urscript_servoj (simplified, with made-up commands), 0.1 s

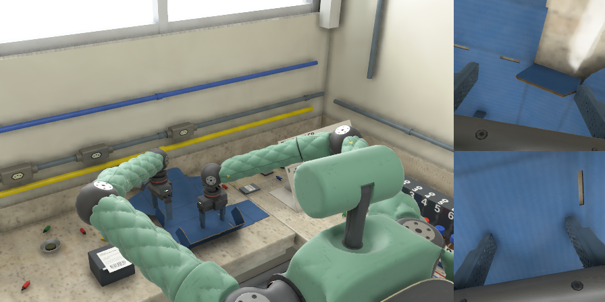R joints 97 30 -115 86 -82 69 -130, 875 -134 15, 0 0 -100, 5 -100 0, 80. L joints 98 18 -112 67 109 -79 137, 944 46 86, -10 0 -99, 99 3 -10, 110. Torso joints 719. Base. Camera -506 669 1121, 76 -48 -45, -53 -85 1
right: servoj([1.6952, 0.5264, -2.0061, 1.5016, -1.4380, 1.2042, -2.2673])
right: rq_move(70)
left: servoj([1.7107, 0.3082, -1.9504, 1.1744, 1.9023, -1.3812, 2.3929])
left: rq_move(0)
set_torso([0.719])
set_base([0.000, 0.000, 0.0000])

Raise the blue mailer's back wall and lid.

right: servoj([1.6821, 0.5233, -2.0116, 1.4967, -1.4458, 1.1910, -2.2698])
left: servoj([1.7358, 0.3252, -1.9539, 1.2222, 1.9581, -1.4245, 2.4105])
set_torso([0.717])
